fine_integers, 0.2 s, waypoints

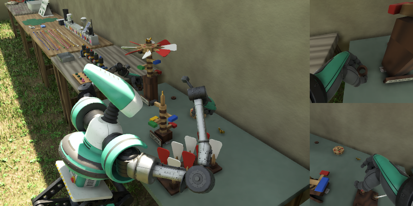R 541 -172 983, 0 42 -91, 100 -1 0, 32, tips 15 14 124, 14 79 125, 7 43 75, -10 40 66, -21 39 60. L 632 575 793, 10 -48 -87, -98 -20 0, 20, tips 15 -22 124, 15 -70 125, 6 -44 64, -10 -41 57, -22 -41 52. Base. Camera -198 -976 1629, 46 75 -48, 84 -54 -3
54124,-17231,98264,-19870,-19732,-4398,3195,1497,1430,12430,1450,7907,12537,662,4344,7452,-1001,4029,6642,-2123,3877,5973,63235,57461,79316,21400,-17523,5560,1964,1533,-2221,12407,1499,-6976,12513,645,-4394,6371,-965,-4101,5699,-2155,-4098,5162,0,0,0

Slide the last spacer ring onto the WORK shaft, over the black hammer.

54081,-17218,98283,-19876,-19736,-4402,3178,1507,1422,12432,1453,7843,12537,663,4345,7462,-1006,4044,6575,-2092,3870,5975,58815,56646,83063,21128,-17630,5650,515,1599,-2740,12308,1600,-6373,12411,646,-4458,6518,-1065,-4197,5806,-2153,-4094,5270,-10,-3,-3
